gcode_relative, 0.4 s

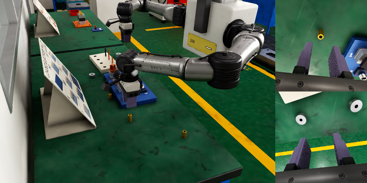R 321 -390 150, 0 0 -100, -14 -99 0, 46. L 577 159 96, 0 0 -100, -14 -99 0, 35. Base. Camera 951 906 630, -42 -76 -51, -88 48 0

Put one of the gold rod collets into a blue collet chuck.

T2 G91 G1 X3.1 Y1.9 Z-23.7
